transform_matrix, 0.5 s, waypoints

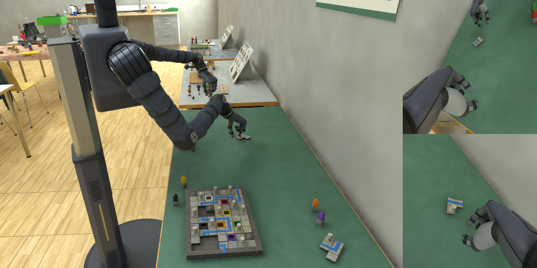R 567 0 66, 0 1 -100, 100 0 0, 9, tips 15 29 124, 15 64 125, 6 43 74, -10 40 66, -21 39 60. L 601 399 142, 0 0 -100, -37 93 0, 8, tips 15 -30 124, 15 -64 126, 6 -43 74, -10 -40 66, -21 -39 60. Base. Camera -73 -1124 732, 33 82 -46, 92 -39 -3
right matrix: -0.001 1.000 -0.003 0.567 1.000 0.001 0.014 0.000 0.014 -0.003 -1.000 0.066; gripper: 0.009; thumb: 0.015 0.029 0.124; index: 0.015 0.064 0.125; middle: 0.006 0.043 0.074; ring: -0.010 0.040 0.066; little: -0.021 0.039 0.060
left matrix: -0.930 -0.367 0.000 0.601 -0.367 0.930 -0.004 0.399 0.001 -0.003 -1.000 0.142; gripper: 0.008; thumb: 0.015 -0.030 0.124; index: 0.015 -0.064 0.126; middle: 0.006 -0.043 0.074; ring: -0.010 -0.040 0.066; little: -0.021 -0.039 0.060
base: 0.000 0.000 0.000

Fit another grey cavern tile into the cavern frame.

right matrix: 0.320 0.947 0.002 0.620 0.947 -0.320 -0.002 0.052 -0.001 0.002 -1.000 0.055; thumb: 0.015 0.030 0.124; middle: 0.006 0.043 0.073
left matrix: -0.930 -0.367 0.000 0.601 -0.367 0.930 -0.005 0.399 0.002 -0.004 -1.000 0.143; index: 0.015 -0.063 0.126
